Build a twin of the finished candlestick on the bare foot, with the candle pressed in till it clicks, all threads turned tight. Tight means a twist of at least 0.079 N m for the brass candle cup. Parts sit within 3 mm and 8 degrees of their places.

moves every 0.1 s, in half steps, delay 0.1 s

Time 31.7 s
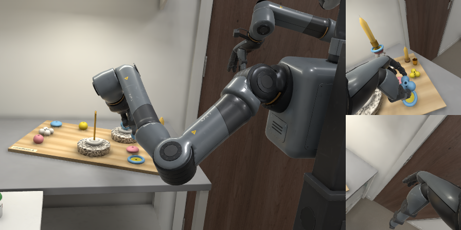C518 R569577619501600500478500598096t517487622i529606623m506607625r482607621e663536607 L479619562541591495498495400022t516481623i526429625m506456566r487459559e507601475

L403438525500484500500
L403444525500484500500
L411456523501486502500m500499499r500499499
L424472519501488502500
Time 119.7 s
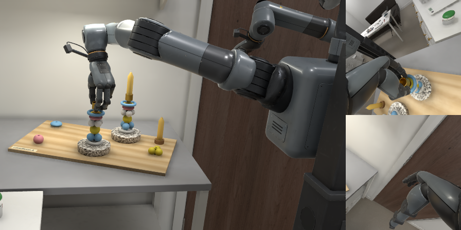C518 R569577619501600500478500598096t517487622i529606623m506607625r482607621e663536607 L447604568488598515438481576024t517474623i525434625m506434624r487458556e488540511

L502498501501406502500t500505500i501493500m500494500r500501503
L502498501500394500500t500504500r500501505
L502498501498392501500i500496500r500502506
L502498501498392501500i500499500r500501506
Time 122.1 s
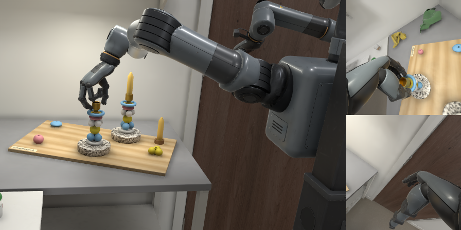C518 R569577619501600500478500598096t517487622i529606623m506607625r482607621e663535607 L447603569513598515568480571036t517479623i526427625m506427624r487460566e492535497

L502502499498472499500
hold
hold
hold
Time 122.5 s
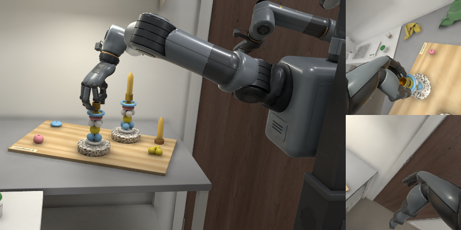C518 R569577619501600500478500598096t517487622i529606623m506607625r482607621e663535607 L447603569512598516558480579036t517479623i526427625m506427624r487460566e491536499

hold
L500498500500502500500t499496500i500505500m500504500
Lm500505500
L500498500500506500500t500496500i499505500
L500500500500512500500t500496500i499505500m500505500
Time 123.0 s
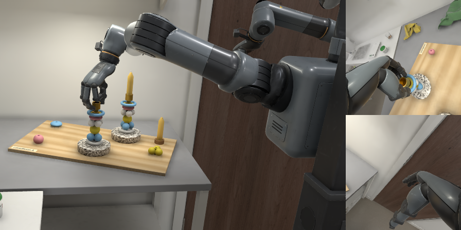C518 R569577619501600500478500598096t517487622i529606623m506607625r482607621e663535607 L447603569512598516559480578028t517476623i526431625m506431624r487460566e491536499

L500502500500528500500i500505500m500504500
L501504502500548500500t500497500m500504500
L501504504502576499500t500501500i500501500m500501500
L503504503501600498500t500496499i500503499m500502499r500500499e524476454
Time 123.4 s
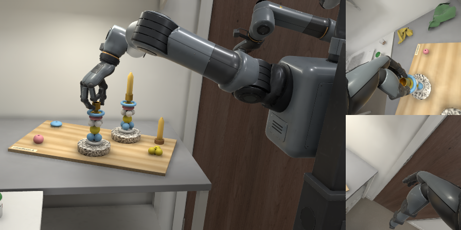C518 R569577619501600500478500598096t517487622i529606623m506607625r482607621e663535607 L447604569516598511579480558023t517474624i525435625m506434625r487460566e493533494

L505504503501612498500t501492498i500504498m500503498r500500497
L503504503504614499500t501490497i500506498m500504498
L505502503504614499500t501491498r500500497
L505502503503612497500r500500497
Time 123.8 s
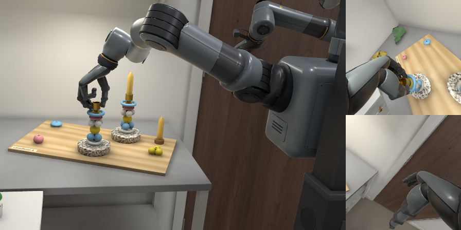C518 R569577619501600500478500597096t517487622i529606623m506607625r482607621e663536607 L447604569519598495596480479021t517472623i525435624m506435624r487460564e499528485

L504502501501606498500r500500497
L504502501501600498500r500500497
L504500501501598498500
L504500499501598498500r500499497
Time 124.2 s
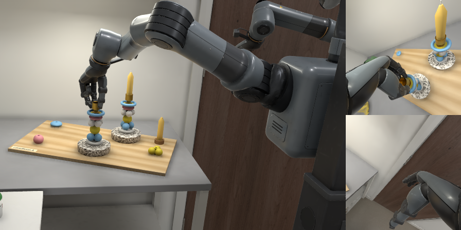C518 R569577619501600500478500598096t517487622i529606623m506607625r482607621e663536607 L447604569510598482552480417021t517472623i525435624m506435624r487460560e499529484

L504500499501602498500
L504500499502606499500
L503500497502608499500r500499499
L503500497501610498500
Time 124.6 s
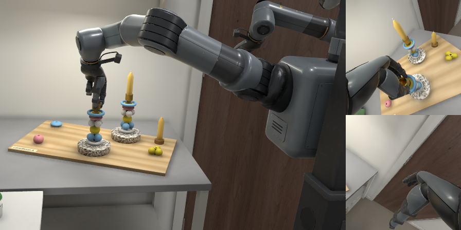C518 R569577619501600500478500598096t517487622i529606623m506607625r482607621e663536607 L447604569495598481478480405021t517472623i525435624m506435624r487459558e494534490

L501500496499612498500
L501500496500612500500
L501500496502614499500
L499500496502612499500
